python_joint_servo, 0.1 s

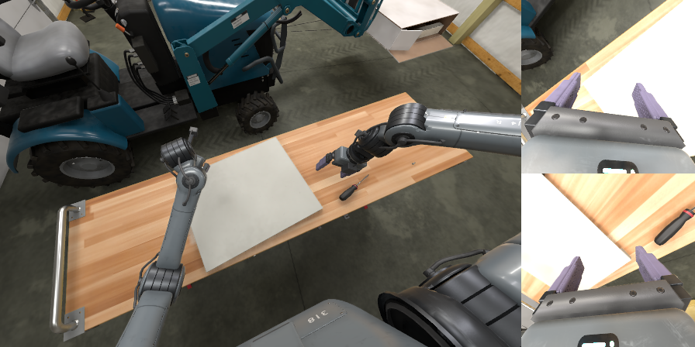R joints -30 107 9 124 -50 4 -17, 377 -378 1137, 14 20 -97, -53 -81 -24, 94. L joints 33 3 -35 90 41 -100 129, 604 96 1135, 38 3 -92, -65 -70 -29, 94. Torso joints 623. Base. Camera 215 -23 1733, 38 -16 -91, -38 -93 0
right.servo_j([-0.520, 1.865, 0.159, 2.163, -0.880, 0.077, -0.289])
right.gripper.move(0.094)
left.servo_j([0.568, 0.051, -0.619, 1.577, 0.720, -1.750, 2.245])
left.gripper.move(0.094)
torso.move(0.623)
base.move(0.000, 0.000, 0.000)

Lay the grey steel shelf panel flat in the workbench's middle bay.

right.servo_j([-0.544, 1.834, 0.162, 2.135, -0.840, 0.089, -0.292])
left.servo_j([0.485, 0.104, -0.650, 1.683, 0.698, -1.657, 2.180])
